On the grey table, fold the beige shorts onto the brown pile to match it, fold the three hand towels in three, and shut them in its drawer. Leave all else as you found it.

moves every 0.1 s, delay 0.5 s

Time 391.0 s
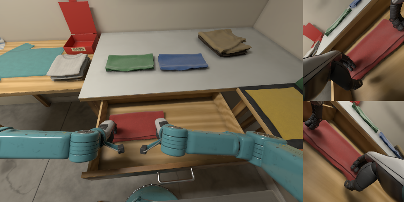C552 R509632303501600493490507599040t515519624i521575625m504575625e583595280 L458631300501600493510493401040t515481624i521425625m504426625e388568270 E495552

R500492495499500500500 L501492495e499494503
R500484501 L500484501e498490505
R499479510502500500500 L499479510502500500500e498488505
R498477517504500500500 L498477517504500500500e498487505
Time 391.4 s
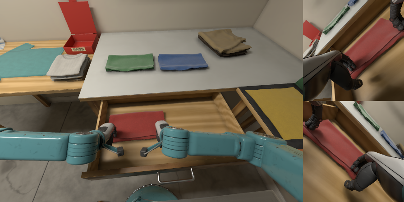C552 R509631299501599489490511599040t515519624i521575625m504575625e583596279 L458631296501599490510490401040t515481624i521425625m504426625e388569269 E495552

R498476520504500500500 L498476520505500500500
R498478518504500500500 L498478519504500501500
R499486512 L499486512
L500495504501500500500
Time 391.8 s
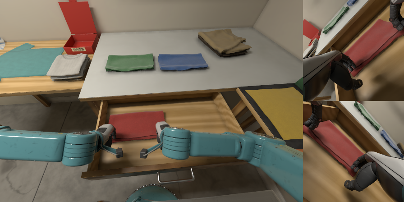C552 R509625299501599489490511599040t515519624i521575625m504575625e582595281 L458625296501599489510489401040t515481624i521425625m504426625e387566271 E495552

hold
hold
Re502497503
Re505487511
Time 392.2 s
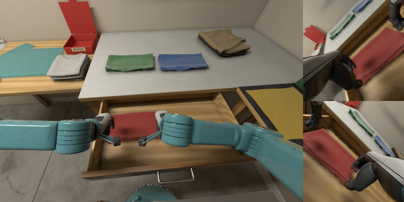C552 R509617306501600494490506599040t515519624i521575625m504575625e580592286 L457617303500600494510494401040t515481624i521425625m504426625e387561273 E495552

Re507478519
Re507473521
Re505471521
Re504469520
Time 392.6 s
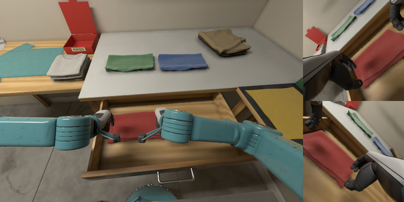C552 R509617306501600494490506599040t515519624i521575625m504575625e580591286 L458616303501600495510495401040t515481624i521425625m504426625e387561273 E495552

Re502469519
Re500468518
Re499475513
hold
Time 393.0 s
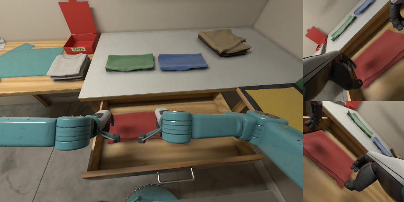C552 R509617306501600495490505599040t515519624i521575625m504575625e582581294 L457616303501600495510495401040t515481624i521425625m504426625e387561273 E495552

hold
hold
R499495505501500501500t500498500i500502500m500502500 L499496505501500500500t500502500i500498500m500498500
R499490510503500501500t500495500i500505500m500505500 L498490510503500500500t500505500i500495500m500495500
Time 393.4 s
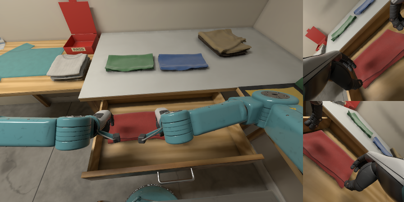C552 R509617307501600495491505599040t515519624i521575625m504575625e582568302 L457616303501600495510495401040t515481624i521425625m504426625e387561273 E495552

R498486515504500500500 L498486515504500500500
R497483519505500500500 L497483518505500501500
R497481524506500501500 L496481523506500501500
R496479528508500501500e500484506 L496480527507500501500
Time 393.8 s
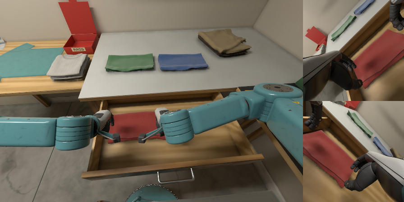C552 R509616307501600495490505599040t515519624i521575625m504575625e582567302 L457616304501600495510495401040t515481624i521425625m504426625e387561273 E495552

R496481530508500501500e500484506 L495482529507500501500e499488503
R495484531508500501500 L495484531508500500500e499489503
R496487533507500501500 L495486532508500500500
R495489534507500501500 L495489532507500501500
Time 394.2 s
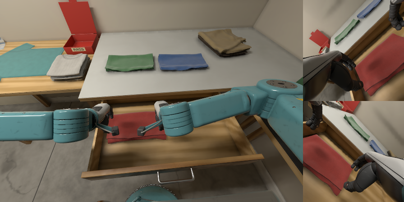C552 R508610314500600501490499600050t515515624i521579625m504579625e582563304 L456610311500600502510502400049t515485624i521421625m504421625e386557273 E495552

R495491535507500501500 L494491533506500501500
R494492535506500501500e496493503 L494492534506500500500
R494493536506500500500e495492503 L494493534507500500500
R494494537507500500500e494495503 L494494535507501501500
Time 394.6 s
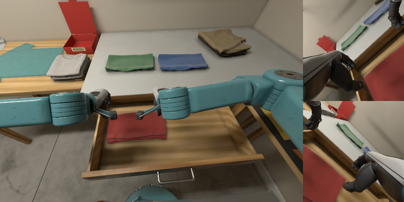C552 R505601329498599513491486599050t515514624i521579625m504580625e582558306 L454601326499599514510514401050t515486624i521421625m504421625e386553275 E495552

R495495537507500501500e494498502 L494496535506501501500
R495497537506500501500e493499502 L494498535506500500500
R494499536506500501500e491499502 L494498536506500500500
R494501536505500501500 L495500536505500500500
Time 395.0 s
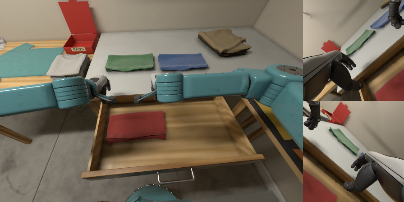C552 R503598345498597522491478597050t515514624i521579625m504580625e580555307 L451598341498597522510522403050t515486624i521421625m504421625e387552276 E495552

R495502536505500501500 L495501536505500500500
R495502536505500501500 L495503535505500500500e512501510
R495503533504500501500 L495503533504500500500
R495503530503500500500 L495502531504500500500
